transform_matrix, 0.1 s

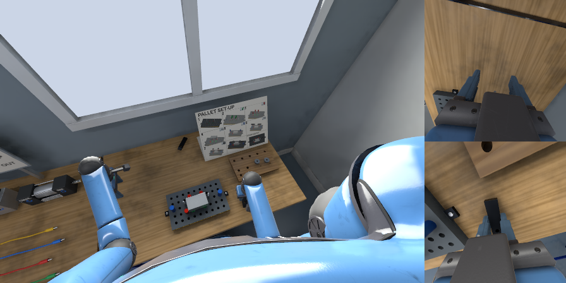R 315 -249 16, 0 0 -100, -16 -99 0, 25. L 486 325 121, 0 0 -100, 100 5 0, 66. Base. Camera 100 -20 900, 55 -16 -82, -27 -96 0
right matrix: 0.988 -0.156 -0.001 0.315 -0.156 -0.988 -0.003 -0.249 0.000 0.003 -1.000 0.016; gripper: 0.025
left matrix: -0.054 0.999 -0.003 0.486 0.999 0.054 0.000 0.325 0.000 -0.003 -1.000 0.121; gripper: 0.066
base: 0.000 0.000 0.000

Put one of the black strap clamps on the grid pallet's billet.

right matrix: 0.999 -0.052 0.002 0.318 -0.052 -0.999 -0.003 -0.229 0.002 0.003 -1.000 0.048; gripper: 0.000
left matrix: -0.054 0.999 -0.003 0.486 0.999 0.054 0.000 0.325 0.000 -0.003 -1.000 0.122
